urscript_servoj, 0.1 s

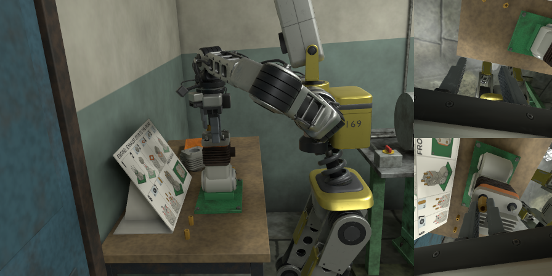R joints 112 29 -90 105 -69 95 -44, 386 -76 266, 0 0 -100, -86 -51 0, 13. L joints 137 54 -107 119 124 -96 62, 331 207 313, -1 0 -100, -1 -100 0, 52. Torso joints 430. Base. Camera 234 1195 616, 12 -95 -30, -99 -10 -8
servoj([1.9485, 0.5097, -1.5761, 1.8296, -1.2084, 1.6592, -0.7659]) # right
rq_move(225) # right
servoj([2.3907, 0.9404, -1.8747, 2.0702, 2.1623, -1.6835, 1.0818]) # left
rq_move(134) # left
set_torso([0.430])
set_base([0.000, 0.000, 0.0000])

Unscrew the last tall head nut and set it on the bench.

servoj([1.9155, 0.5086, -1.5356, 1.8245, -1.2247, 1.6898, -1.2210]) # right
rq_move(241) # right
servoj([2.3917, 0.9395, -1.8737, 2.0681, 2.1641, -1.6855, 1.0813]) # left
set_torso([0.429])
